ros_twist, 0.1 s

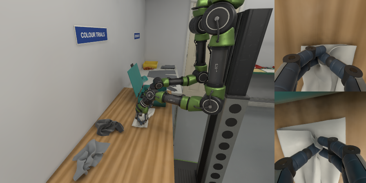R 416 -143 897, 0 0 -100, -100 6 0, 0, tips 0 -9 145, 12 4 147, -12 3 147. L 429 101 896, 0 0 -100, 100 -3 0, 0, tips 0 5 145, 12 2 145, -12 -7 148. Base. Camera 276 944 1494, 20 -90 -38, -98 -21 0

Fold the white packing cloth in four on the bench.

right_twist: {linear: {x: -0.012, y: -0.029, z: 0.000}, angular: {x: 0.00, y: 0.00, z: 0.00}}
right_gripper: {position: 0.000}
right_thumb: {thumb_x: 0.000, thumb_y: 0.000, thumb_z: 0.000}
right_index: {index_x: 0.000, index_y: 0.000, index_z: 0.000}
right_middle: {middle_x: 0.000, middle_y: 0.000, middle_z: 0.000}
left_twist: {linear: {x: -0.019, y: 0.002, z: 0.000}, angular: {x: 0.00, y: 0.00, z: 0.00}}
left_gripper: {position: 0.000}
left_thumb: {thumb_x: 0.000, thumb_y: 0.000, thumb_z: 0.000}
left_index: {index_x: 0.000, index_y: 0.000, index_z: 0.000}
left_middle: {middle_x: 0.000, middle_y: 0.000, middle_z: 0.000}
cmd_vel: {linear: {x: 0.000, y: 0.000}, angular: {z: 0.00}}
